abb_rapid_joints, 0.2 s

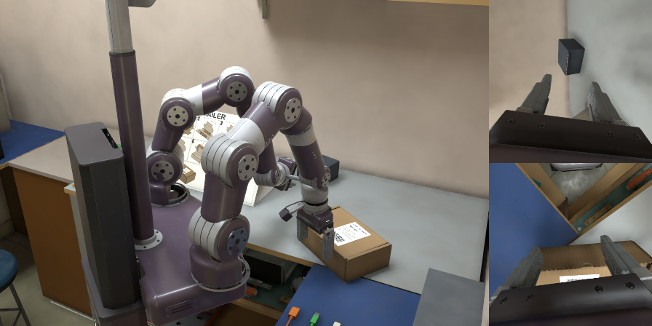R joints -19 13 35 106 -1 22 13, 390 -79 83, 8 2 -100, -12 99 1, 94. L joints -23 18 38 113 61 -62 69, 492 196 157, 76 52 -39, -42 -6 -90, 60. Torso joints 672. Camera -271 -989 874, 40 81 -44, 90 -44 -1
T_ROB_R: MoveAbsJ [-18.7,12.9,34.6,105.8,-1.0,21.8,12.9], vmax, fine, tool0;
T_ROB_R: g_MoveTo 93.8;
T_ROB_L: MoveAbsJ [-22.5,18.1,38.5,112.9,61.5,-61.6,69.2], vmax, fine, tool0;
T_ROB_L: g_MoveTo 60.2;
Set_torso [672.1];

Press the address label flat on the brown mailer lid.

T_ROB_R: MoveAbsJ [-19.3,18.8,36.8,102.0,-5.3,17.1,22.1], vmax, fine, tool0;
T_ROB_L: MoveAbsJ [-22.6,18.1,38.5,113.0,61.5,-61.6,69.2], vmax, fine, tool0;
